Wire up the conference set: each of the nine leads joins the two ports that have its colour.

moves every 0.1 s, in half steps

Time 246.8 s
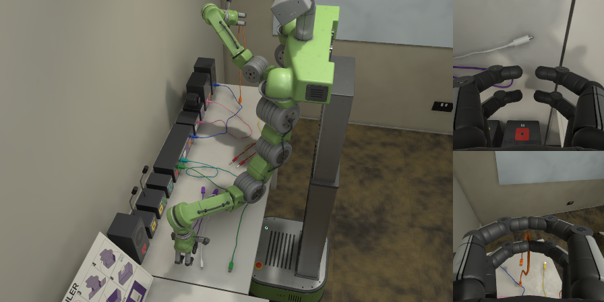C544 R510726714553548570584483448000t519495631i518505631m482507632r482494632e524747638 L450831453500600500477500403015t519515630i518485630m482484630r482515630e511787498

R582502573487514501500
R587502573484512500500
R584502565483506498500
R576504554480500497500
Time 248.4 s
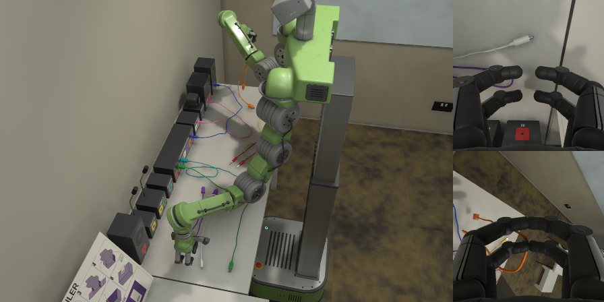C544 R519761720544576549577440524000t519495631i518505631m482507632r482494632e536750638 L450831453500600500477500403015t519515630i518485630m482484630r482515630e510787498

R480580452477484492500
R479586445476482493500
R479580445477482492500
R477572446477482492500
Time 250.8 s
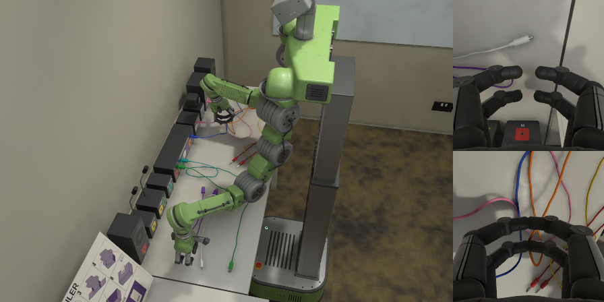C544 R487833651529596505596471501000t519495631i518505631m482507632r482494632e541776620 L450831453500600500477500403015t519515630i518485630m482484630r482515630e511786498

hold
hold
R500500500
hold
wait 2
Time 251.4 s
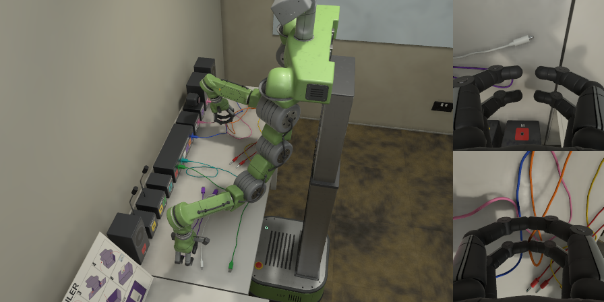C544 R487833651529596505596471501000t519495631i518505631m482507632r482494632e541776620 L450831453500600500477500403015t519515630i518485630m482484630r482515630e511786498

R500508491503524501500
R499518482506546503500
R498520480509556504500e501512497
R501518481510558501500
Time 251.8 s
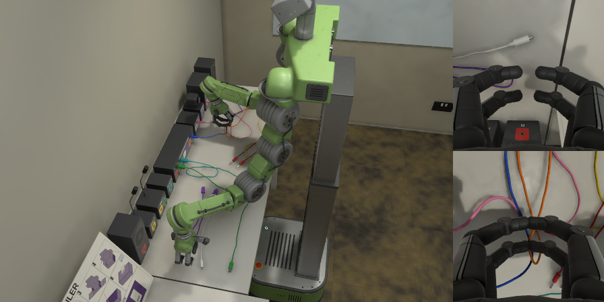C544 R486836647528596501591473469000t519495631i518505631m482507632r482494632e541779620 L450831453500600500477500403015t519515630i518485630m482484630r482515630e511786498

R502516483507552501500
R501514486507546501500
R499512487510552501500e500506500 Le497508499
R499514487510558501500
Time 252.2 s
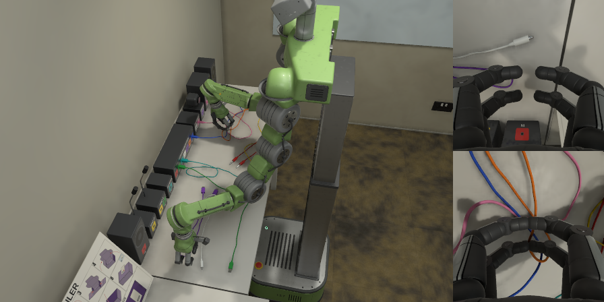C544 R486840644527596496572477434000t519495631i518505631m482507632r482494632e541781619 L450832453500600500477500403015t519515630i518485630m482484630r482515630e511787498

R501514486509562500500
R499514487511560499500
R500512488509552500500
R500510491508546498500
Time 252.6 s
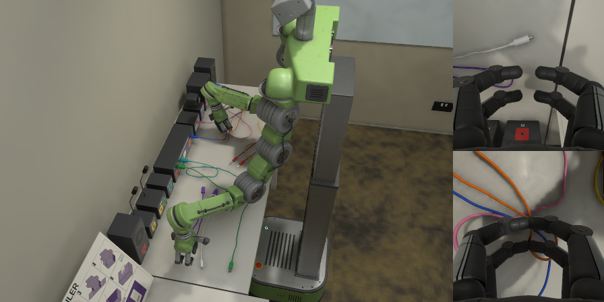C544 R485843641526596492539482410000t519495631i518505631m482507632r482494632e542784619 L450831453500600500477500403015t519515630i518485630m482484630r482515630e511787498

R501510490508550498500
R500512491511554499500
R500512491511558499500
R499510489510558497500
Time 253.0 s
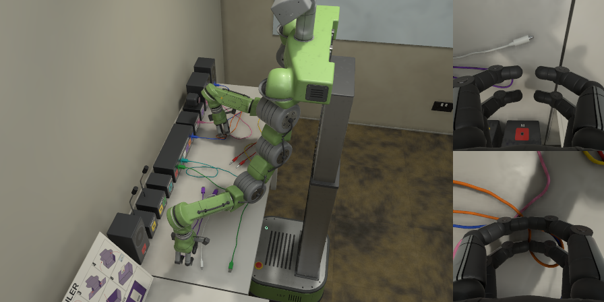C544 R485845638524597489499489401000t519495631i518505631m482507632r482494632e542788619 L450831453500600500477500403015t519515630i518485630m482484630r482515630e511787498

R499510489510558497500
R500510491510558497500
R500510491508558498500
R500510491508554498500
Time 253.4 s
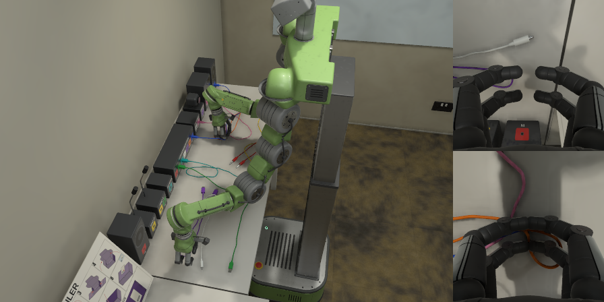C544 R484848636521597486457497410000t519495631i518505631m482507632r482494632e543790618 L450831453500600500477500403015t519515630i518485630m482484630r482515630e511787498

R499508494505542497500
R501504497503526498500
R502500499502512499500
hold
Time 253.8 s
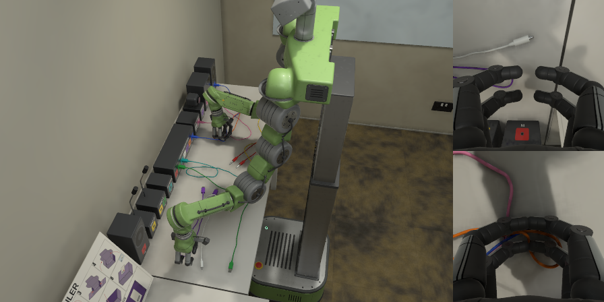C544 R484849635520597486442500418000t519495631i518504631m482507632r482494632e544792618 L450831453500600500477500403015t519515630i518485630m482484630r482515630e511787498

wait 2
Rt500515488i500476480m500475479r500524480
Rt500506493i500487489m500486488r500514488
Rt500495498i500503497m500501496r500498496
Rt500490501i500510500m500508499r500492499
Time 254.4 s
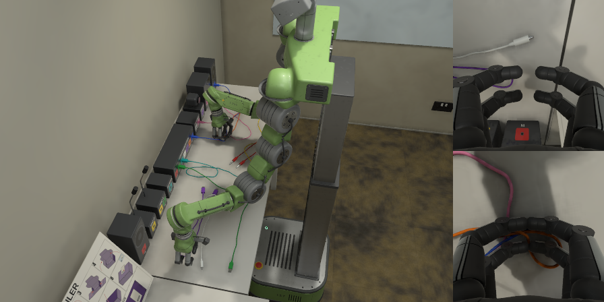C544 R484849635520597486442500418000t519492629i518505629m482507630r482493630e544792618 L450831453500600500477500403015t519515630i518485630m482484630r482515630e511787498

Rt500492502m500509500r500491500
Ri500508501m500510501r500491501
Rt500498500m500504500r500496500
Ri500502500m500501500r500499500
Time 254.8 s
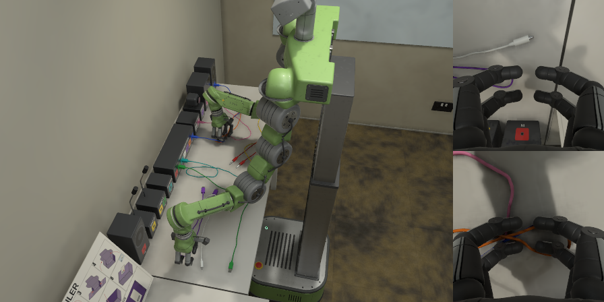C544 R484849635520597486442500418013t519485631i518514630m482516630r482484630e544792618 L450831453500600500477500403015t519515630i518485630m482484630r482515630e511787498

Rm500499500
hold
R501492502502500503500m500499500
R503476501505500509500r500501500
R503462501510500513500
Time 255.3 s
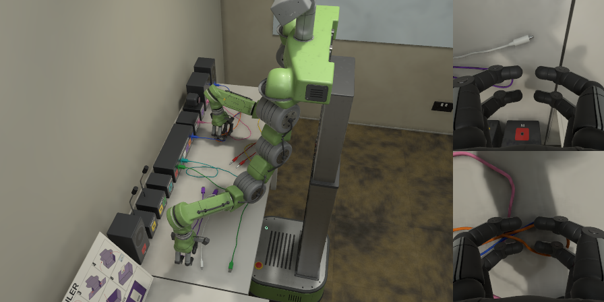C544 R484846635517598487442499418014t519485631i518515630m482515630r482484630e545792618 L450831453500600500477500403015t519515630i518485630m482484630r482515630e511787498

R503460498510500513500
R502468499508500510500
R503486501503500505500
R501496502
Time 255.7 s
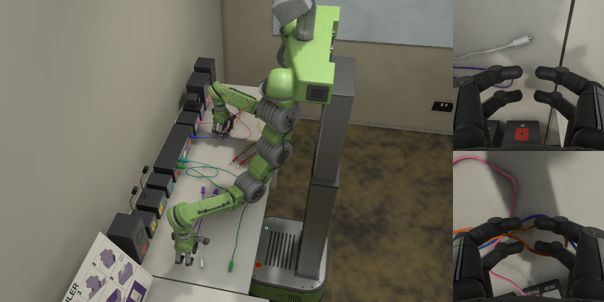C544 R484840635510599493442500418014t519485631i518515630m482515630r482485630e549791616 L451831453500600500477500403015t519515630i518485630m482484630r482515630e510787498

hold
hold
hold
R484482511
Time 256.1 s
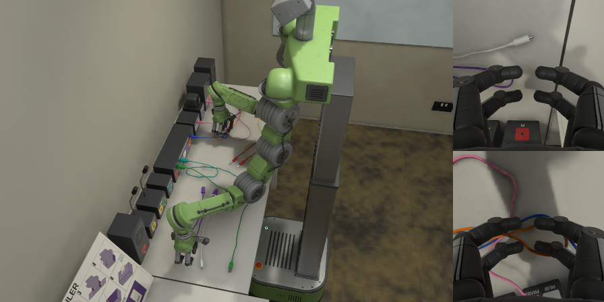C544 R483840635510599493442500418014t519485631i518515630m482515630r482485630e549791616 L450831453500600500477500403015t519515630i518485630m482484630r482515630e510787498

R465464524500504500500
R459452546497522499500e446466526
R469454563495544498500e452458533 Le500502500
R500470578492566498500e479460532 Le499508498
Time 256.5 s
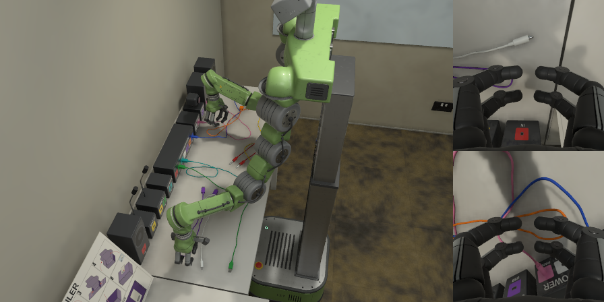C544 R475831646509599488425498434014t519485631i518515630m482515630r482485630e539785621 L450832453500600500477500403015t519515630i518485630m482484630r482515630e511786498

R534488586488584500500e508474530 Le499508498
R544492592488596502500e517492530
R541496594488598502500
R534498598487600505500
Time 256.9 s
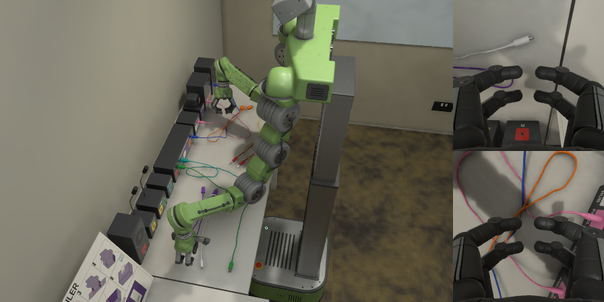C544 R484829666494597476400494499014t519485631i518515630m482515630r482485630e542783628 L451831453500600500477500403015t519515630i518485630m482484630r482515630e510788498

R530498600490600508500
R532498603491600509500
R536500606492598511500
R541510606496594509500
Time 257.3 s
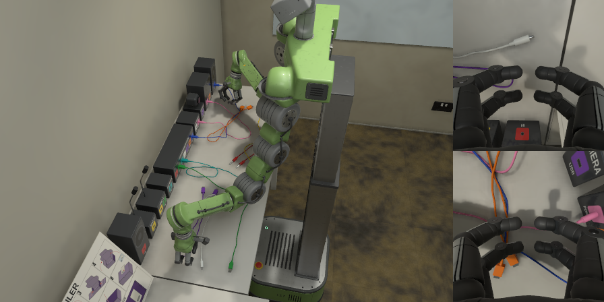C544 R490830688470594483427489567014t519485631i518515630m482515630r482485630e546787634 L450831453500600500477500403015t519515630i518485630m482484630r482515630e510788498

R543524590498584508500
R549540534499558507500
R554552474502530503500
R548550450503512501500
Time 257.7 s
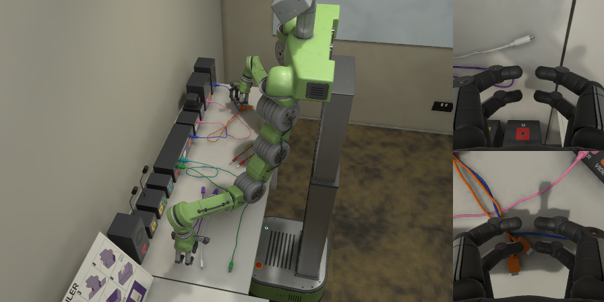C544 R500839693462592494457488589014t519485631i518515630m482515630r482485630e552792628 L451831453500600500477500403015t519515630i518485630m482484630r482515630e510788498

R536536457
R519520476
hold
R503502501500500500500
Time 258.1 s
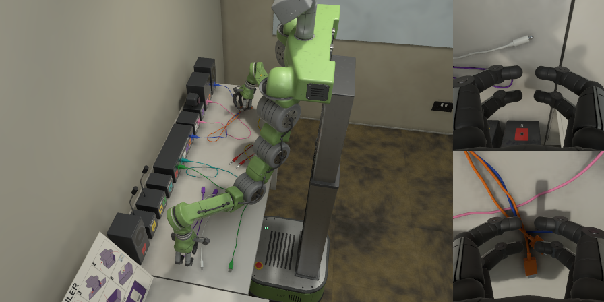C544 R503842689462593495457487590014t519485631i518515630m482515630r482485630e555793621 L450831453500600500477500403015t519515630i518485630m482484630r482515630e510788498

hold
R505502502
R515504506500496500500
R523508512500492500500
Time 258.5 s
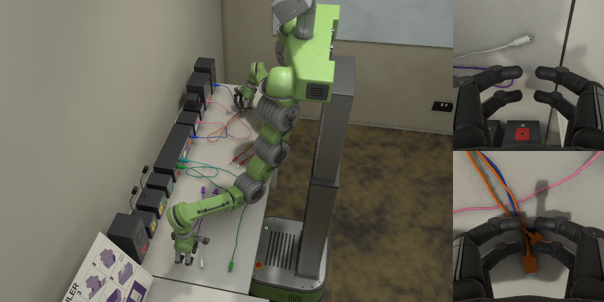C544 R505843689462592495456487589014t519485631i518515630m482515630r482485630e555793621 L450831453500600500477500403015t519515630i518485630m482484630r482515630e510788498

R524516514500492500500
R520522512500494500500
R513522507
R507520505
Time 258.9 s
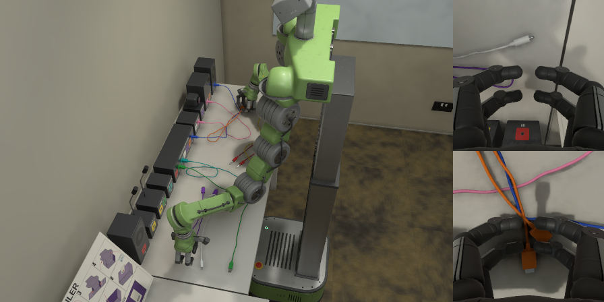C544 R509847692462592493453487587014t519485631i518515630m482513629r482485630e555793623 L451831453500600500477500403015t519515630i518485630m482484630r482515630e510788498

R504514500
Rm500503503
hold
R500506500498500501500m500504504
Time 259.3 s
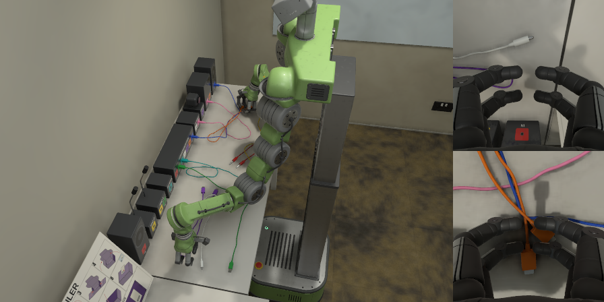C544 R509848692462592494453486587014t519485631i518515630m482513628r482485630e556793623 L451831453500600500477500403015t519515630i518485630m482484630r482515630e510788498

hold
Rm500505504
Rt500501500i500499500m500502503
Rt500505500i500495500m500495500r500504501
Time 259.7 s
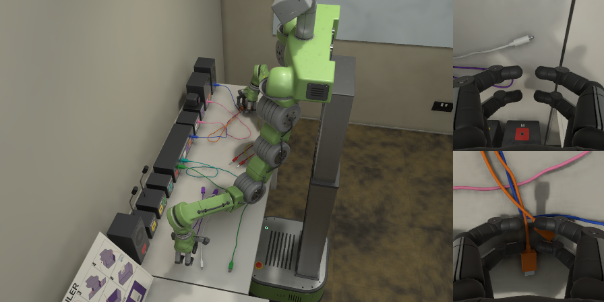C544 R509849692462592494453487587013t519485631i518515630m482516632r482486629e556793623 L450831453500600500477500403015t519515630i518485630m482484630r482515630e510788498

Rm500493499
Rt500504500i500495500m500493498
Rt500504500i500495500m500493499r500504501
Ri500495500m500494499r500504501
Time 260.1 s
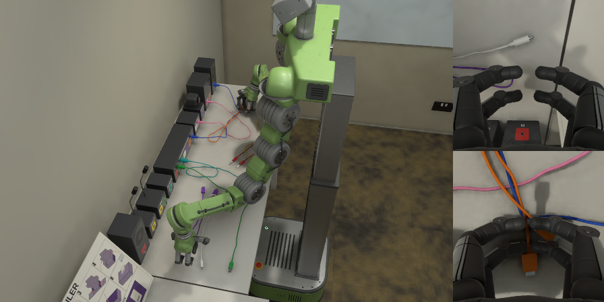C544 R509849692462592493453487587001t519491631i518508631m482509631r482490630e556793623 L450831453500600500477500403015t519515630i518485630m482484630r482515630e510788498

Rt500503500i500495500m500499499r500499501
Rt500504500i500495500m500500499
Rt500504500i500495500
Rt500505499i500494499
Rt500505499
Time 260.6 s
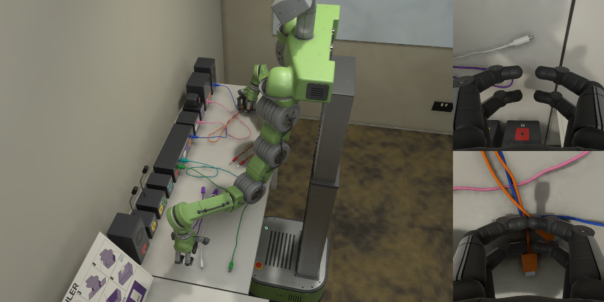C544 R509849692462592493453487587000t519494633i518506633m482510631r482490630e555793623 L450831453500600500477500403015t519515630i518485630m482484630r482515630e510788498

Rt499506498
Rt499504496i500493495m500495497r500503499
Rt500503497i500494496m500496498r500502500
Rt500504496i500492495m500494497r500504499
R502494499t500511492i500483488m500486491r500513493
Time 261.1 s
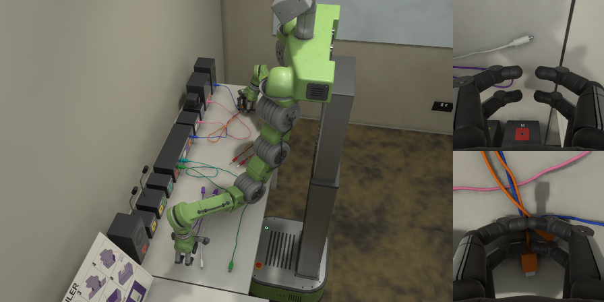C544 R509849692462592493453487587000t518494632i518505632m482509631r482490629e556793623 L450831453500600500477500403015t519515630i518485630m482484630r482515630e510788498

R503486501t500517487i500475480m500478484r500521486
R501474502t500518485i500473477m500476481r500523483
R500466500t500518486r500522484
R500472500m500477482
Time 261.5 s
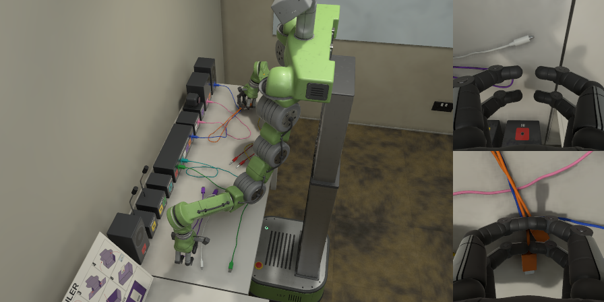C544 R509843692462592493453487587000t518495631i518505631m482507630r482492629e556793623 L450831453500600500477500403015t519515630i518485630m482484630r482515630e510788498

hold
R503496501
hold
hold
hold
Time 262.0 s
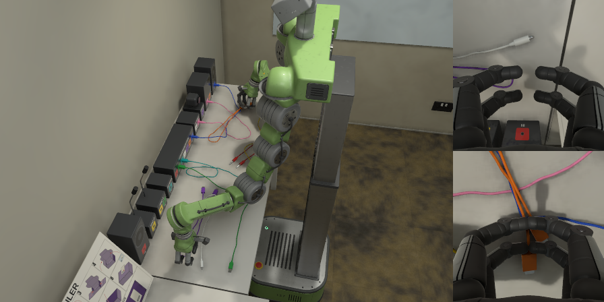C544 R509842692462592493453487587000t518495631i518505631m482507630r482492629e555793623 L450831453500600500477500403015t519515630i518485630m482484630r482515630e510788498

R489480513
R473462526500498500500
R455452543500490500500
R443452546500480500500
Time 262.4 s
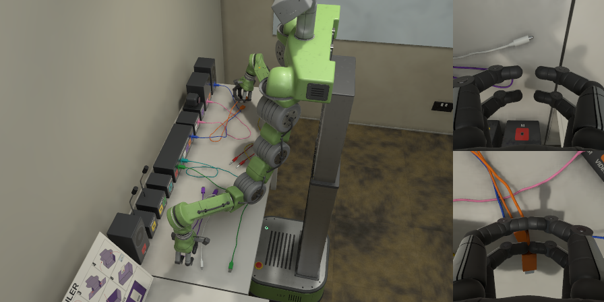C544 R503836697462592492450487586000t518495631i518505631m482507630r482492629e552791631 L451831453500600500477500403015t519515630i518485630m482484630r482515630e510788498

R444460502502466499500
R449474446502452499500
R455484411502442499500
R460492399503436498500
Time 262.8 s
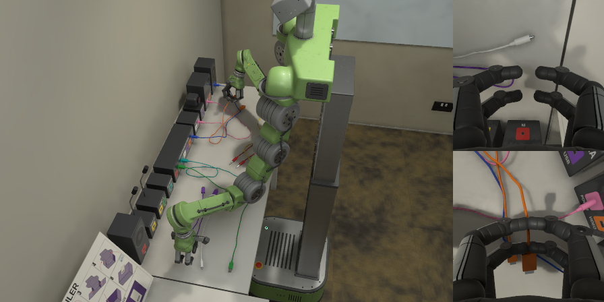C544 R490830687469593480421487559000t518495631i518505631m482507630r482492629e547788635 L450831453500600500477500403015t519515630i518485630m482484630r482515630e510788498

R461498398503432498500
R461500401502430499500
R463502401503428501500
R469500403503426501500
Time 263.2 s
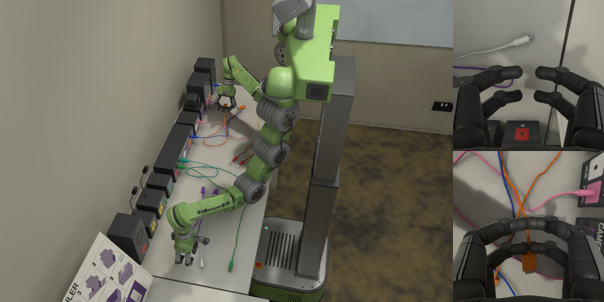C544 R482830664484594471401486510000t518495631i518505631m482507630r482492629e544787629 L450831453500600500477500403015t519515630i518485630m482484630r482515630e510788498

R475500402501426502500
R478500400501426502500
R483500400503426501500e491476475 Le500502500
R488498401504426503500e493468474 Le500504500
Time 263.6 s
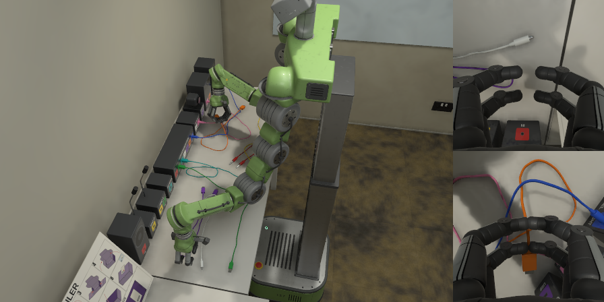C544 R478830643501595469411487456000t518495631i518505631m482507630r482492629e542784624 L450831453500600500477500403015t519515630i518485630m482484630r482515630e510788498

R488498401502426503500
R488500404499428503500
R480500406499430503500
R470502414500432504500
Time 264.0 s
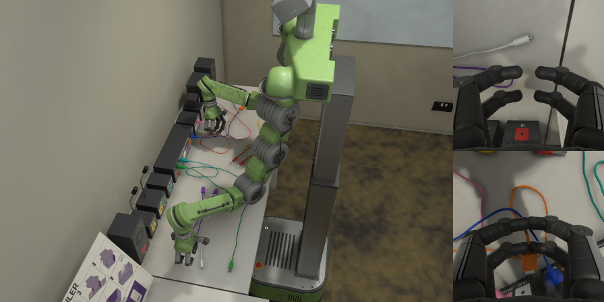C544 R474830622516596475447487416000t518495631i518505631m482507630r482492629e539779619 L450831453500600500477500403015t519515630i518485630m482484630r482515630e510788498

R457518430500438504500
R448536451499448503500
R452544476499472503500
R464542497499492503500
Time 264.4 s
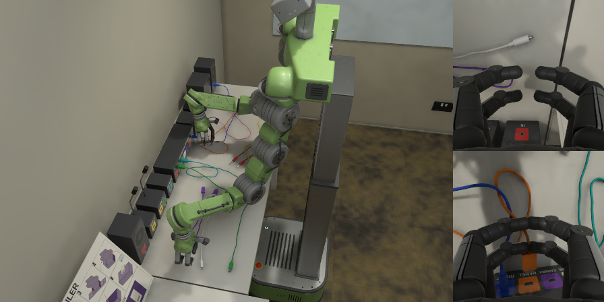C544 R464838613522596481476486404000t518495631i518505631m482507630r482492629e528779616 L450832453500600500477500403015t519515630i518485630m482484630r482515630e510788498

R483526507
R497508506
hold
hold
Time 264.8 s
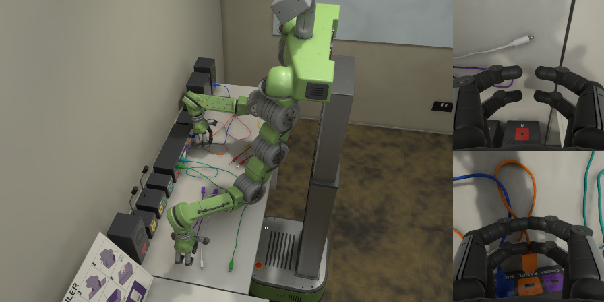C544 R462840614521596481476486404000t518495631i518505631m482507630r482492629e526780617 L451831453500600500477500403015t519515630i518485630m482484630r482515630e510788498

hold
hold
R487494505500502504500
R475490509501502506500
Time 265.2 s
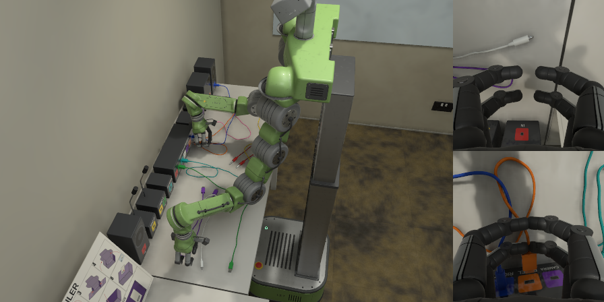C544 R460840614519596481475486404000t518495631i518505631m482507630r482492629e525780617 L450831453500600500477500403015t519515630i518485630m482484630r482515630e510788498

R477494508
R485502506
R491506505
R491506505
